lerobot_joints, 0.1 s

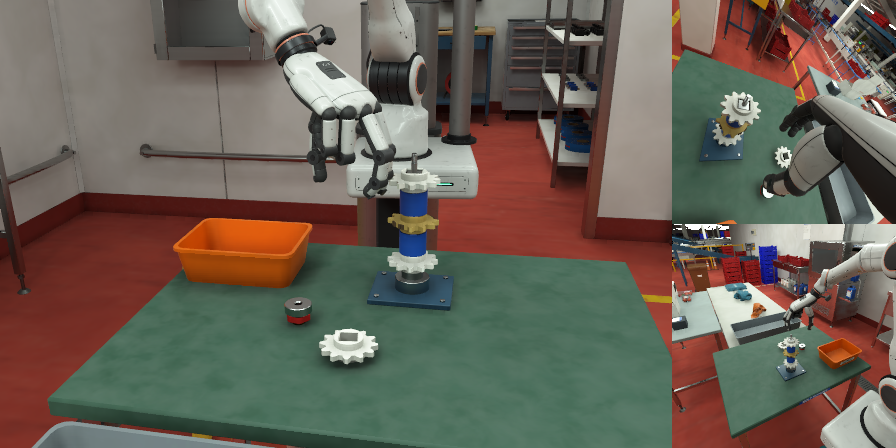R joints 20 18 97 22 71 -114, 625 -62 229, 0 -1 -100, 58 81 -1, 92, tips 22 10 177, 34 123 178, 9 123 178, -14 57 93, -30 56 85. Torso joints 577. Base. Camera 1603 39 517, -93 -11 -35, -11 99 -2
{"j1.pos": 19.8, "j2.pos": 17.9, "j3.pos": 97.4, "j4.pos": 21.8, "j5.pos": 70.8, "j6.pos": -114.0, "grip.pos": 67, "thumb_x.pos": 21.7, "thumb_y.pos": 9.5, "thumb_z.pos": 176.7, "index_x.pos": 33.8, "index_y.pos": 122.7, "index_z.pos": 178.0, "middle_x.pos": 8.6, "middle_y.pos": 122.8, "middle_z.pos": 177.6, "ring_x.pos": -13.9, "ring_y.pos": 57.2, "ring_z.pos": 93.5, "little_x.pos": -30.0, "little_y.pos": 55.6, "little_z.pos": 84.6, "t1.pos": 577.1, "forward.pos": 0.0, "left.pos": 0.0, "turn_left.pos": 0.0}

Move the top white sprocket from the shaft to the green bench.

{"j1.pos": 17.6, "j2.pos": 12.3, "j3.pos": 98.6, "j4.pos": 19.0, "j5.pos": 74.1, "j6.pos": -109.8, "grip.pos": 68, "thumb_x.pos": 21.7, "thumb_y.pos": 9.4, "thumb_z.pos": 176.7, "index_x.pos": 33.8, "index_y.pos": 123.0, "index_z.pos": 178.0, "middle_x.pos": 8.6, "middle_y.pos": 123.0, "middle_z.pos": 177.7, "ring_x.pos": -14.0, "ring_y.pos": 57.4, "ring_z.pos": 92.7, "little_x.pos": -30.5, "little_y.pos": 55.4, "little_z.pos": 84.8, "t1.pos": 577.1, "forward.pos": -0.2, "left.pos": -0.1, "turn_left.pos": 0.0}
